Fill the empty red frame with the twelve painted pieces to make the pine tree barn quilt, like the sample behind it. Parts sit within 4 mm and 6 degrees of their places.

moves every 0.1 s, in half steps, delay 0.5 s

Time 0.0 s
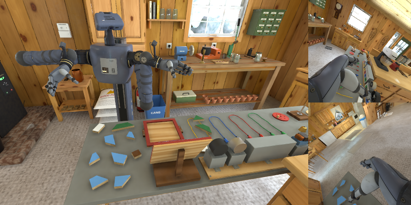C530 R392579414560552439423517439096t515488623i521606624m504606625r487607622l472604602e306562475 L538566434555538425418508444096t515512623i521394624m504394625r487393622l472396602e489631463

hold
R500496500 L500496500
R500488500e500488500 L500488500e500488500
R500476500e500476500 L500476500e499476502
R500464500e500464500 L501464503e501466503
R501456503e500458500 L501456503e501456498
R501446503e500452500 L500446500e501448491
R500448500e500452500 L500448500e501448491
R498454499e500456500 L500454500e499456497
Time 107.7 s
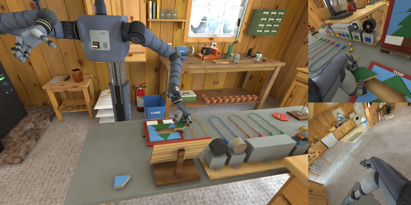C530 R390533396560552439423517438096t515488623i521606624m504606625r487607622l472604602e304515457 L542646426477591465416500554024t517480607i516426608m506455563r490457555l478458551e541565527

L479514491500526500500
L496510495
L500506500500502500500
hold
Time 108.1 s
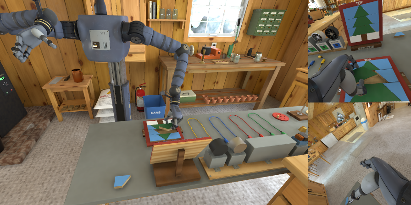C530 R390533396560552439423517439096t515488623i521606624m504606625r487607622l472604602e304515457 L523647423461591484462500592024t517480607i516426608m506455563r490457555l478458551e551552511

hold
hold
hold
hold
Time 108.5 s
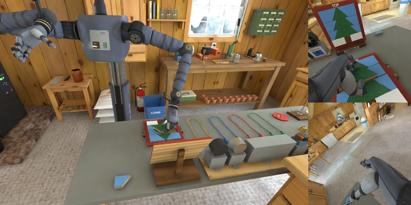C530 R390533395560552439423517439096t515488623i521606624m504606625r487607622l472604602e304515457 L516650421458591494484500599024t517480607i516426608m506455563r490457555l478458551e552550501

L502502501498500503500
L502506501496500507500
L502510501
L500512500
L500514500
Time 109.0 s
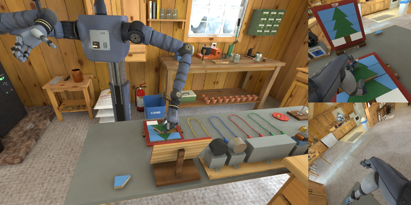C530 R390533396560552439423517438096t515488623i521606624m504606625r487607622l472604602e304515457 L517650421459591494484500599024t517480607i516426608m506455563r490457555l478458551e552550501

L500514500
L499510502500498500500
L496506502
L496504502
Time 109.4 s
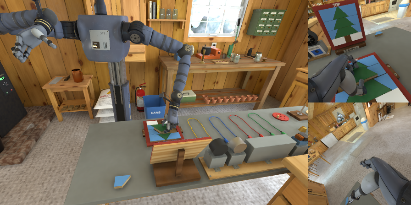C530 R390533396560552439423517438096t515488623i521606624m504606625r487607622l472604602e304515457 L517651421456589492484501599024t517480607i516426608m506455563r490457555l478458551e552552502

hold
L498500499
hold
hold
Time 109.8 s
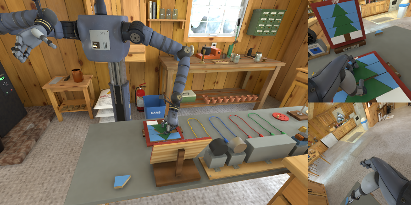C530 R390533396560552439423517439096t515488623i521606624m504606625r487607622l472604602e304515457 L517654421456589492484501599025t517480607i516426608m506455563r490457555l478458551e551555502

hold
L499500502t500496499i501505498
Lt499500500i500501500
Lt500502500i500498500
L500496500t499503500i500497500
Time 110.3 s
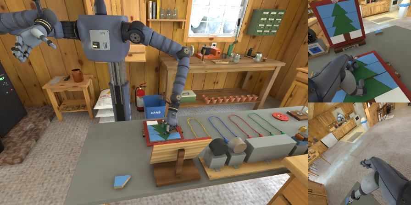C530 R390533396560552439423517439096t515488623i521606624m504606625r487607622l472604602e304515457 L516655421456589492483501599025t517480607i516426608m506455563r490457555l478458551e550556502

L500488500t499504501i499495500m500500501r500501501l500500501
L496480499t500503501m500501505r500502504l501502503
L481466500t500502500m500500506l500501503
L462460499m500500506r500502506l501502505
L441470495501502498500m500500506r500500504l500501503
L428486489502502497500i500501500m500501505r500500503
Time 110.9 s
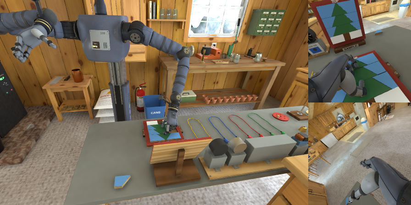C530 R390533396560552439423517439096t515488623i521606624m504606625r487607622l472604602e304515457 L516654421456589492483501599027t516482607i516424608m506455563r490457555l478458551e550556503

L424494477501502496500r500500502l500500502
L425498465501502496500r500500502
L427500447m500500501e482538447
L431500431502502497500r500500502l501500502e473546435
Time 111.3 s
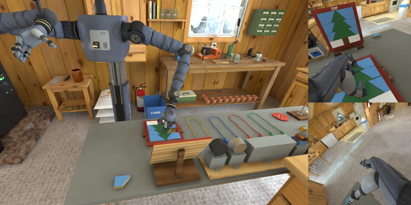C530 R390533396560552439423517438096t515488623i521606624m504606625r487607622l472604602e304515457 L510647421456589492483501599032t516485607i516421608m506456570r490459561l478460556e552552503

L436500408501502496500e463552425
L437498389501502496500
L442496366
L446498349501502496500
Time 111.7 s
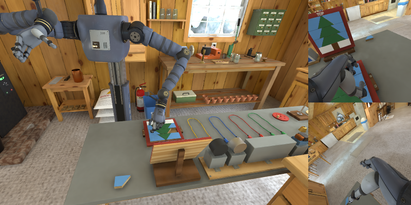C530 R390533396560552439423517439096t515488623i521606624m504606625r487607622l472604602e304515457 L494646415459591493485501599031t516485607i516422608m506457574r490459564l478461558e550557499

L448500334
L452502329499502497500
L461510355498500496500
L473518389498500496500
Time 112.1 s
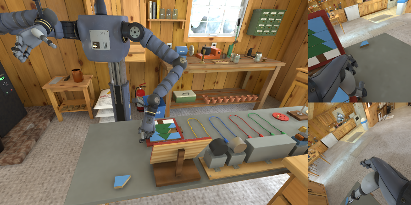C530 R390533396560552439423517439096t515488623i521606624m504606625r487607622l472604602e304515457 L481647395461592495486500599031t516485607i516422608m506456574r490459566l479461560e542568483

L480526410
L487520432
L494518462498498499500
L503514485
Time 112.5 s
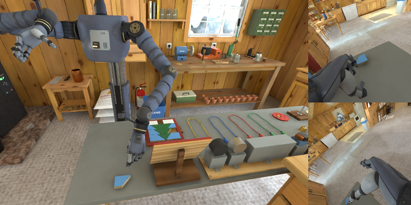C530 R390533395560552439423517439096t515488623i521606624m504606625r487607622l472604602e304515457 L470648361463593496488499599031t516485607i516422608m506456574r490459566l479461560e523575457

L502508497
hold
hold
hold
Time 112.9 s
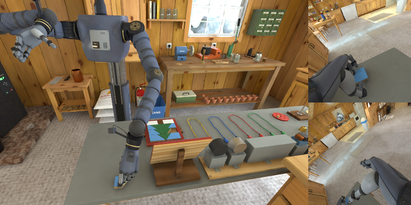C530 R390533396560552439423517439096t515488623i521606624m504606625r487607622l472604602e304515457 L466652344464593496489499599031t516485607i516422608m506456574r490459566l479461560e502575441

L500508500t500501502i500498502
L500516500
L500520500501498498500
L500516500
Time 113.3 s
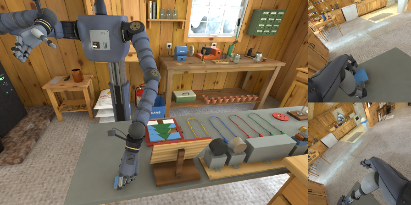C530 R390533396560552439423517438096t515488623i521606624m504606625r487607622l472604602e304516457 L466653343464593496488500599031t516485607i516422608m506456574r490459566l479461560e498575439

L500510500
hold
hold
hold
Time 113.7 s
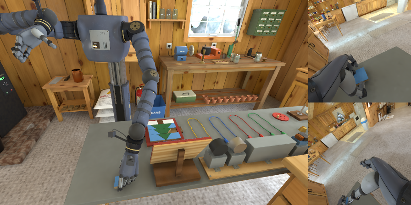C530 R390533396560552439423517439096t515488623i521606624m504606625r487607622l472604602e304516457 L466656343464593496488500599033t516486609i516420610m506456574r490459566l479461560e497575439

Lt501495497i501505497
hold
Li500504498
Lt500497500i500502500
Lt500495499i501505499m500500499r500500499l500500499
Lt500498500i500503500m499500500r500501500l500501500
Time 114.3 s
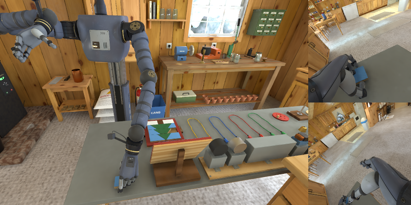C530 R390533396560552439423517439096t515488623i521606624m504606625r487607622l472604602e304516457 L466658343465594496487500599033t516486609i516420610m506456574r490459566l479461560e494576439

Lt500496499i500505499m500500499l500500499
Lt501489497i502511496m500500497r500500498l500500498
Lt501482495i503517493r500500497l501500497
Lt501483495i503516494m500500497l501500497
L500494500m500500497r500500497
L500484500m500500497l500500498
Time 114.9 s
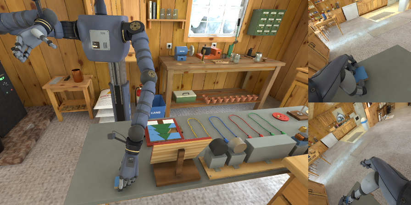C530 R390533396560552439423517439096t515488623i521606624m504606625r487607622l472604602e304516457 L466657343465594496487500599024t517480607i517426607m506456574r490460566l479461559e494576439

L502468504500504500500t501488496i501512496m500500497r500500497l500500498
L506450516499510502500t500493498i500507498m500500497r499500497l500499498e567482515
L518450545499526502500t500494498i500506498m500500497l500499498e593480530
L531466587500548500500t500493498i501507498m500500497r500499497l500499498
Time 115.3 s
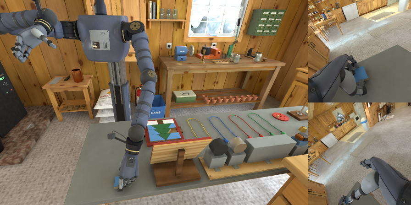C530 R390533396560552439423517439096t515488623i521606624m504606625r487607622l472604602e304516457 L466657343465594496487499599024t517480607i517426607m506456570r491460563l479461556e494576439

L542484614503566499500t500492497m500500497r500499498l500499498
L545492618502572501500t500491497i501509497m500499498
L541494616501574503500t500490497r500499499l500499499
L545496618501578503500t501488496i502511496
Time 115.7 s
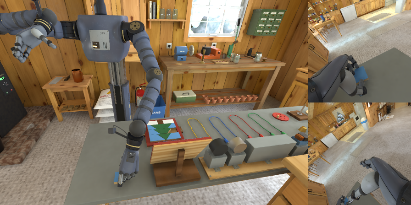C530 R389533395560552439423517438096t515488623i521606624m504606625r487607622l472604602e304515457 L467650345465593497492500600024t517480607i516426608m506456566r490460559l479460554e502574440

L551498622501586503500t501486496i502513495r500499499
L555500620501590503500t501487496r499499499
L557498614501590503500t501488496i502512496r499498499
L560498602502590501500t501489496i502511496e511484498
